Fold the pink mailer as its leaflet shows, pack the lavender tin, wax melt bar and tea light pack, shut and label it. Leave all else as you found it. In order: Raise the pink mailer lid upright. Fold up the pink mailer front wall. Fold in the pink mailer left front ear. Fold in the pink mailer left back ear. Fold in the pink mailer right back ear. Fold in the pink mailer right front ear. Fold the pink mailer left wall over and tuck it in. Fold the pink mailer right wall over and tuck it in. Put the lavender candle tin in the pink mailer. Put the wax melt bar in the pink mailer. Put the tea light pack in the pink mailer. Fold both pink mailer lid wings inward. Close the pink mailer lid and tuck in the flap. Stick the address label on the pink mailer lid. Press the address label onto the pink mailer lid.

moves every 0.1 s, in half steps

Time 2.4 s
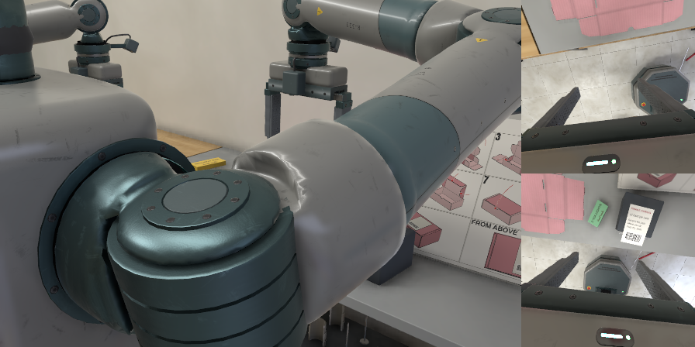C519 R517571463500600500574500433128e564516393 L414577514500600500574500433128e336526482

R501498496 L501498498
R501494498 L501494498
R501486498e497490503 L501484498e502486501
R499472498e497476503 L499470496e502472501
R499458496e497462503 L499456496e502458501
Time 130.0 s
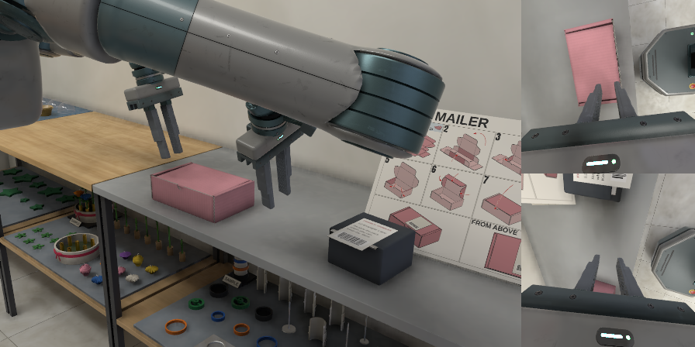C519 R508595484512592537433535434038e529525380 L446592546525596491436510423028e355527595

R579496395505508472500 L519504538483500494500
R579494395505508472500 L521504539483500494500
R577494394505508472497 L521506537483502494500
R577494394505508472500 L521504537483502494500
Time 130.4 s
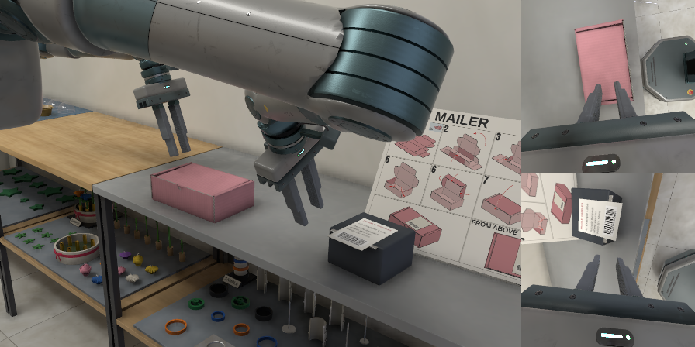C519 R523595466529587539437548439035e522514360 L450593553529594481436503423028e351528595

R574494399507508473500 L518504534485502494500
R549494430 L512502524491500496500
R524496465
hold
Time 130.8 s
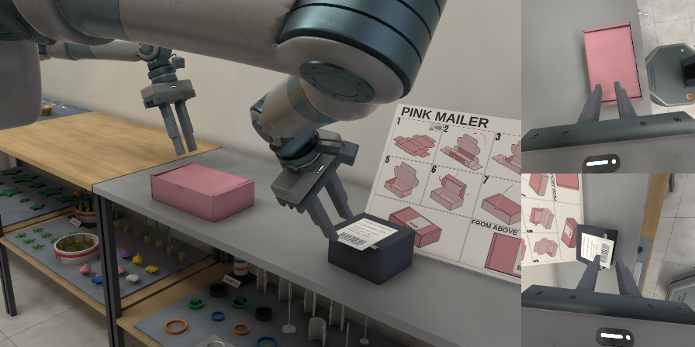C519 R533594452540582541441557443035e516503348 L453594557531591474436500423028e349529595

R501498498499502498500 L498500501
R498498499
hold
R496498501500500500500
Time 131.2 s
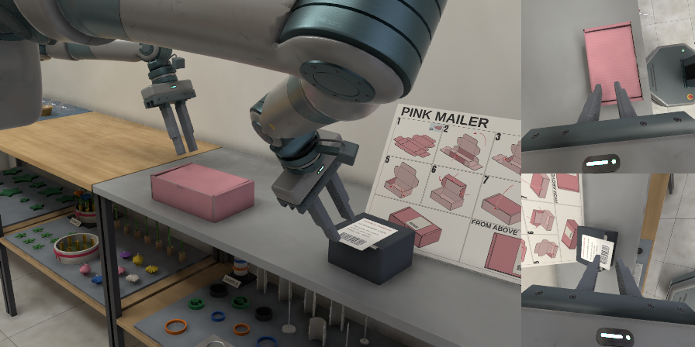C519 R533594452541582540441557443035e516504349 L453594558531591474436500423028e349529595

hold
hold
R509520513
R521542524
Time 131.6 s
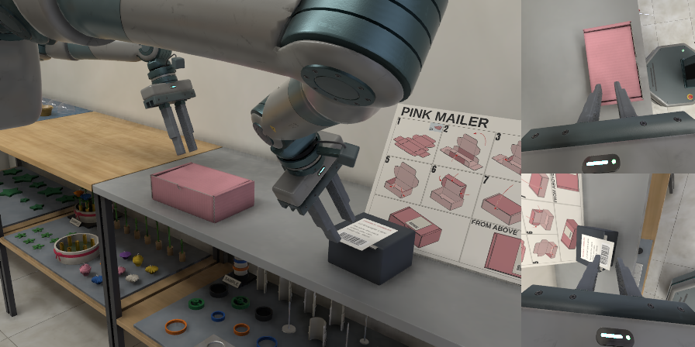C519 R534596453541582540441557443035e516504349 L453594558531591474436500423028e349529595

R529552532
R529544532
R519516523
R509490513500500500495
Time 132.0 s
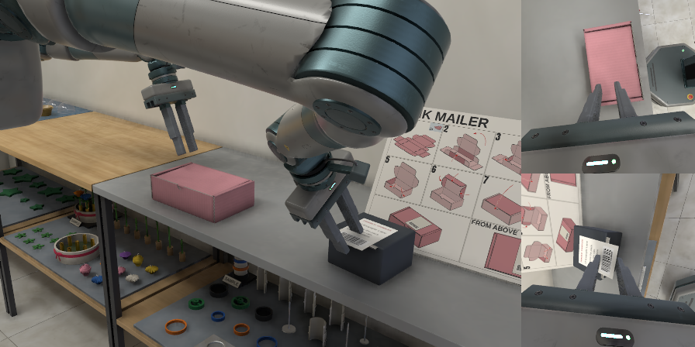C519 R539603458541582540441557443033e519512355 L453594558531592474436500423028e349529595

R504470507
R506462508501500498477
hold
R505492505
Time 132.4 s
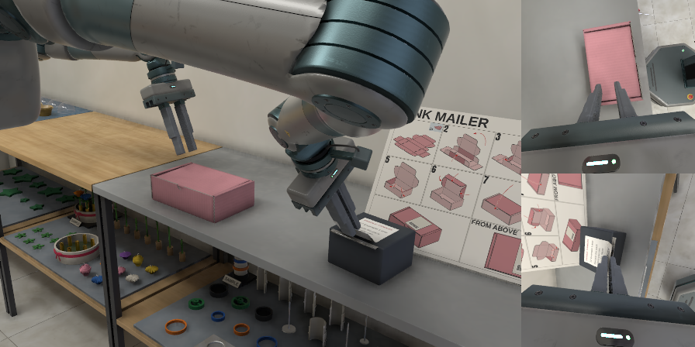C519 R539598459541582540441557443005e519510354 L453594558531591474436500423028e349529595

hold
R498500499501500498495
hold
hold
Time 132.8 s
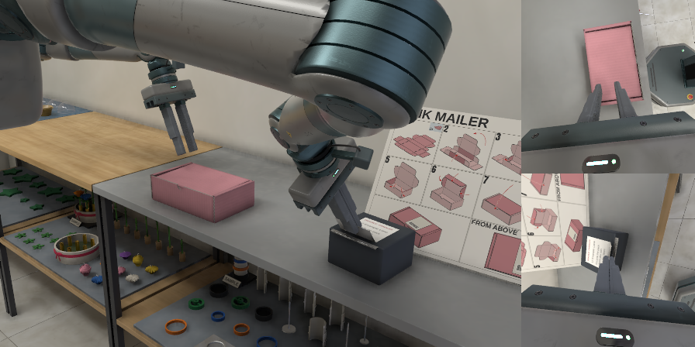C519 R540598460542581540442558443000e519510354 L453594558531591474436500423028e349529595

hold
R495492497
R496478499
R503462505
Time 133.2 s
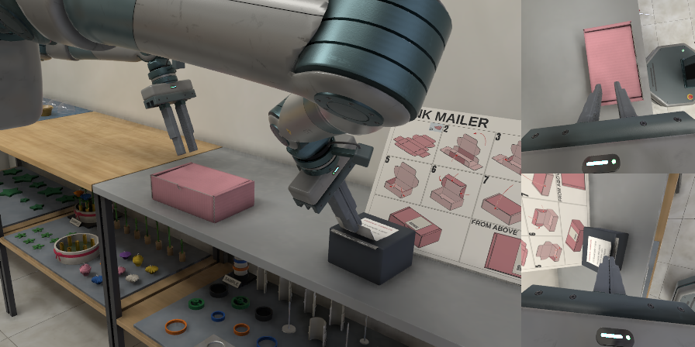C519 R540596460542582540441558443000e519510354 L453594558531591474436500423028e349529595

R511456513499500502500
R516458519
R518460519
R518460519
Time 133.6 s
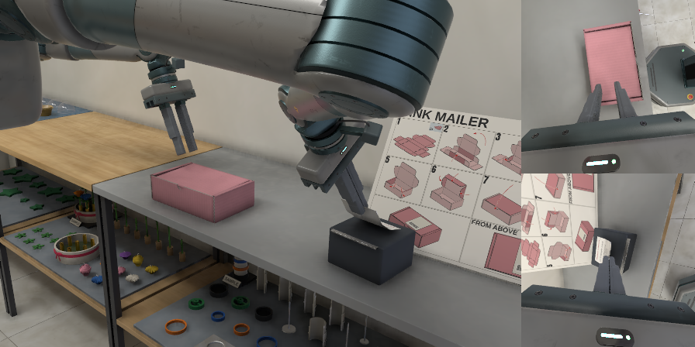C519 R543589463541582540441557443000e520508354 L453594558531591474436500423028e349529595

R518460519
R518458519
R514458518
R513456514
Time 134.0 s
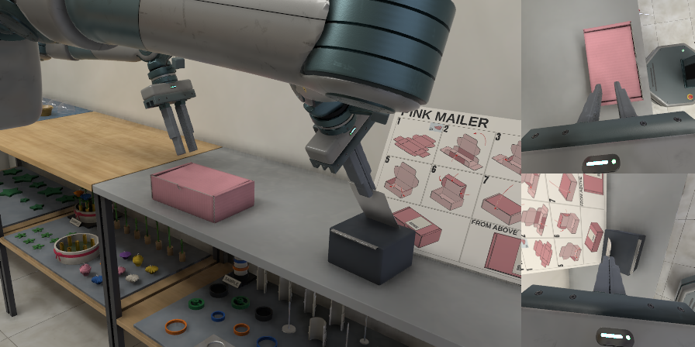C519 R546582466541582540441557443000e521508356 L453594558531591474436500423028e349529595

R508454510
R505460505
R501474502
hold
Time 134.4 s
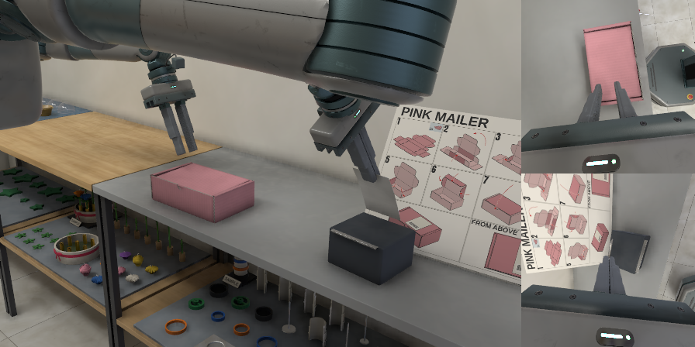C519 R548576467541582540441557443000e521507356 L453594558531591474436500423028e349529595

hold
hold
hold
hold
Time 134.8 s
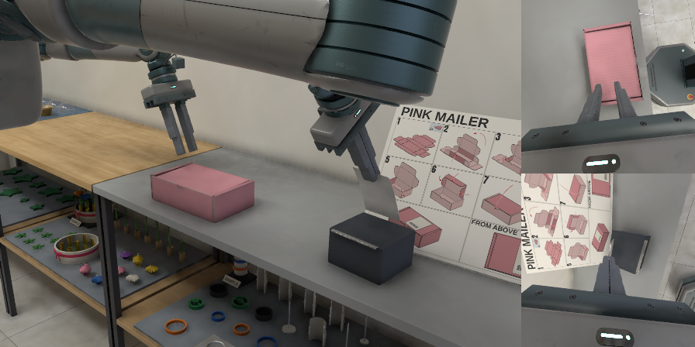C519 R548576467541582540441557443000e521507356 L453594558531591474436500423028e349529595

R496498501
hold
R496498501
hold
hold
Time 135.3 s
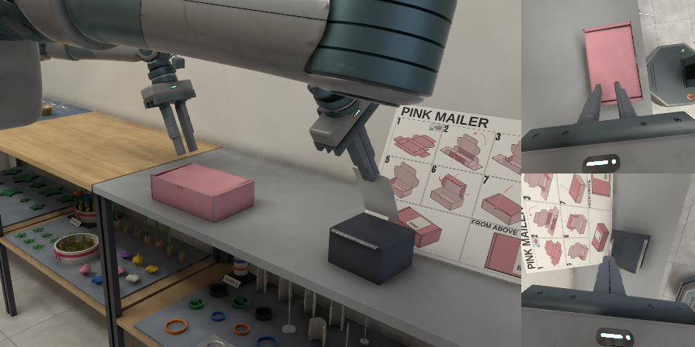C519 R548576467541582540441557443000e521507356 L453594558531591474436500423028e349529595

R476498537501498498500e521520539
R454498575503498497500
R437496606503496495500
R434496611503496495500
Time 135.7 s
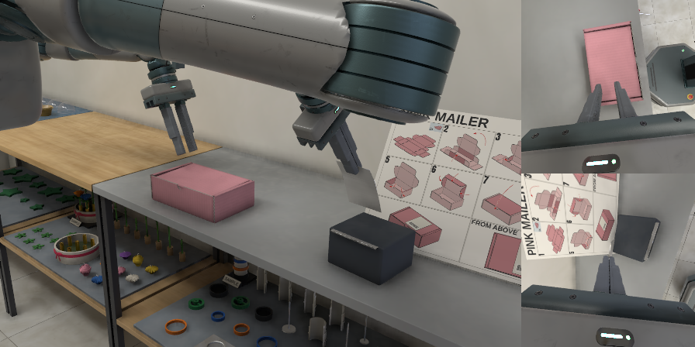C519 R542576478542581542443559443000e526513366 L453594558531592474436500423028e349529595

R432496610503496497500
R432496608505496497500
R430496608505496495500e523558632
R429498605505498495500e517554635
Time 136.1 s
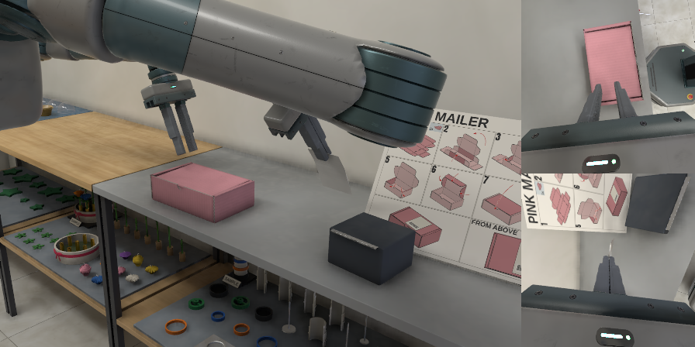C519 R528576499542579545446562443000e531524388 L453594558531592474436500423028e349529595

R422500602505496495500
R415502596
R405504587505496495500
R399506577505496495500
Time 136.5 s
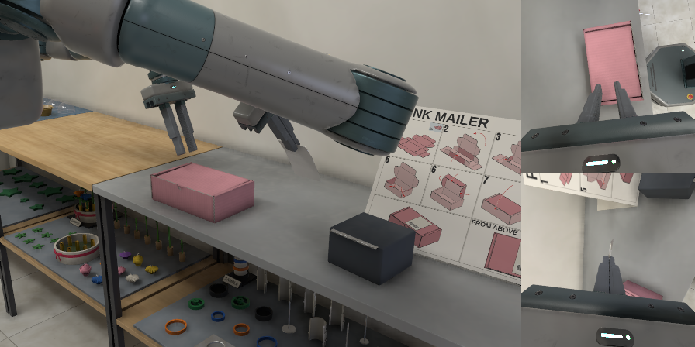C519 R513577516543576548448565444000e532534411 L453594558531591474436500423028e349529595

R390508564505496495500
R386508557505496497500
R382510550505496497500e463532625
R381510545505496497500e468500632
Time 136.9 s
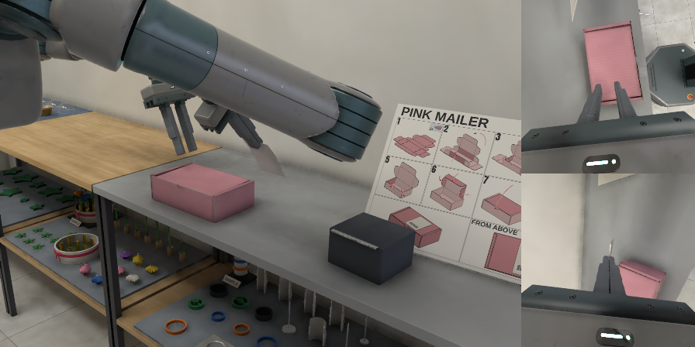C519 R493579526544574551451567445000e526543433 L453594558531591474436500423028e349529595

R379512543503496497500e471472641
R380512541503496497500e464456648
R382512541503496497500e452448651
R387514539503498497500e446446645
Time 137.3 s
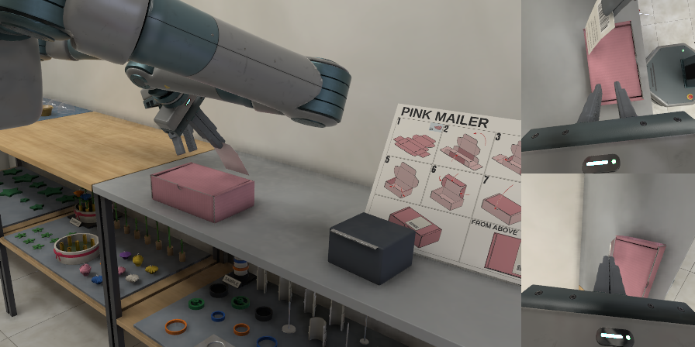C519 R472581534545572554454570445000e520537459 L453594558531591474436500423028e349529595

R414528527502498499500e453456608
R447540513e468470566
R470546494500498500500e483480535
R482546483e487482526
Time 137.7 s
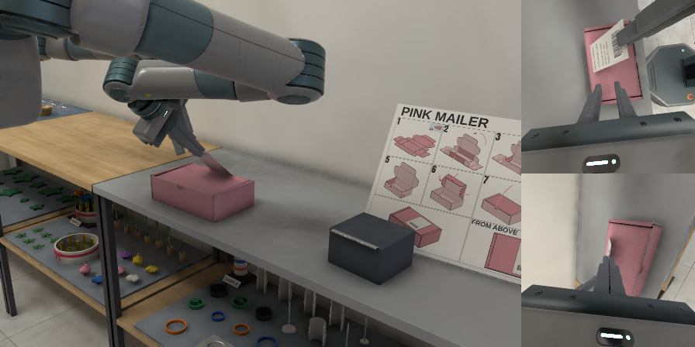C519 R462588537545570555455571446000e512531475 L453594558531591474436500423028e349529595

R483546479e490484522
R484542481e488486522
R489528487e492490514
R496514491
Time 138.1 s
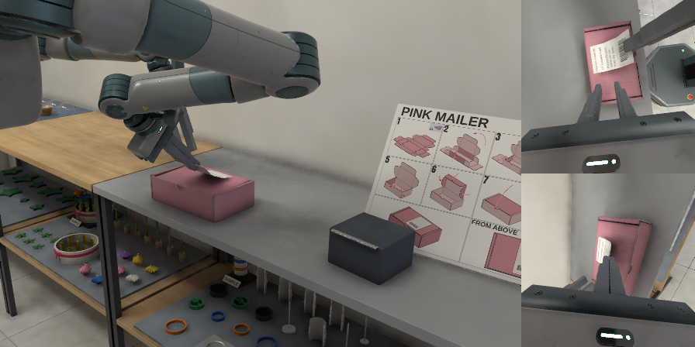C519 R460595534545570555455571446000e510529479 L453594558531591474436500423028e349529595

hold
hold
hold
hold
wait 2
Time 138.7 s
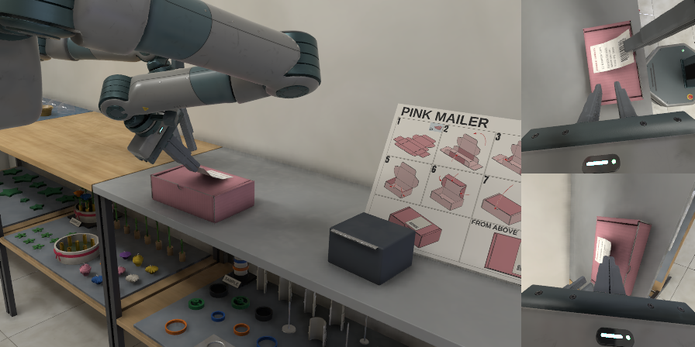C519 R460596534545571555455571445000e510529479 L453594558531591474436500423028e349529595

R501498496
hold
hold
R501498498
hold
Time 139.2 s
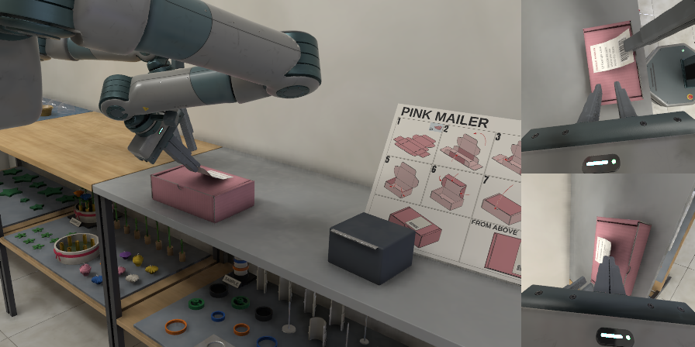C519 R460595534545571555455571445000e510528479 L453594558531591474436500423028e349529595

hold
R501508496e499496502 L523506477
R502520494e499494504 L546512458
R502528494e496494507 L563518442
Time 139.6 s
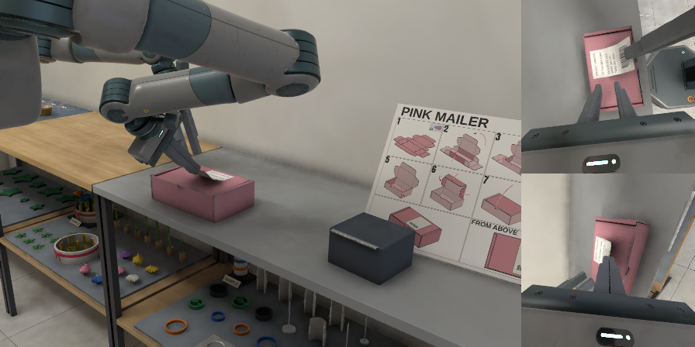C519 R460598533545571555455571445000e510528479 L457595554531591474436500423028e353530594

R500528494e494496509 L567520441
R499518496e496496507 L562528444
L554538452
L533538467e540522482
